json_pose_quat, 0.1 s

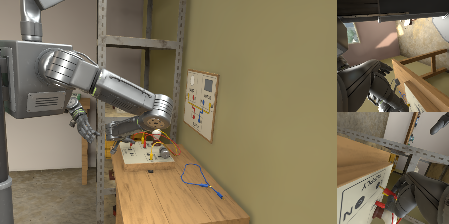R 484 -18 76, 87 -15 -47, 17 99 0, 2, tips 16 29 91, 15 48 92, 6 38 52, -8 36 47, -18 35 43. L 310 41 113, 52 -63 -58, 77 64 0, 81, tips 13 10 103, 18 -89 104, 3 -90 105, -11 -90 102, -24 -88 86. Base. Camera -267 -942 492, 71 67 -21, 69 -72 7
{"right": {"position": [0.484, -0.018, 0.076], "rotation": [0.511, 0.073, 0.856, -0.042], "gripper": 0.002, "thumb": [0.016, 0.029, 0.091], "index": [0.015, 0.048, 0.092], "middle": [0.006, 0.038, 0.052], "ring": [-0.008, 0.036, 0.047], "little": [-0.018, 0.035, 0.043]}, "left": {"position": [0.310, 0.041, 0.113], "rotation": [0.416, 0.375, 0.805, -0.196], "gripper": 0.081, "thumb": [0.013, 0.010, 0.103], "index": [0.018, -0.089, 0.104], "middle": [0.003, -0.090, 0.105], "ring": [-0.011, -0.090, 0.102], "little": [-0.024, -0.088, 0.086]}, "base": [0.000, 0.000, 0.000]}

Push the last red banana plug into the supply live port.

{"right": {"position": [0.484, -0.018, 0.072], "rotation": [0.511, 0.073, 0.855, -0.042], "gripper": 0.000, "thumb": [0.016, 0.035, 0.088], "index": [0.016, 0.042, 0.088], "middle": [0.006, 0.038, 0.053], "ring": [-0.009, 0.036, 0.047]}}
